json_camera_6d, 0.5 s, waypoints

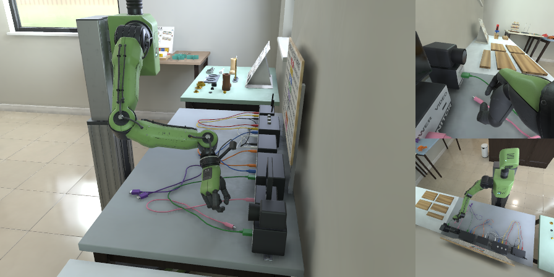R 55 218 1018, 42 89 20, -36 37 -86, 10, tips 17 29 107, 18 65 108, 6 43 74, -10 41 66. Base. Camera 663, 0 -91 -41
{"arm": {"position": [0.055, 0.218, 1.018], "rotation": [0.835, -0.283, -0.472, -0.361, 0.366, -0.858], "gripper": 0.010, "thumb": [0.017, 0.029, 0.107], "index": [0.018, 0.065, 0.108], "middle": [0.006, 0.043, 0.074], "ring": [-0.010, 0.041, 0.066]}, "base": [0.000, 0.000, 0.000]}

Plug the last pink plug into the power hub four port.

{"arm": {"position": [0.041, 0.244, 1.014], "rotation": [0.799, -0.282, -0.531, -0.417, 0.377, -0.827], "gripper": 0.010, "thumb": [0.017, 0.029, 0.106], "index": [0.017, 0.065, 0.108], "middle": [0.006, 0.043, 0.074], "ring": [-0.010, 0.040, 0.066]}, "base": [0.000, 0.000, 0.001]}
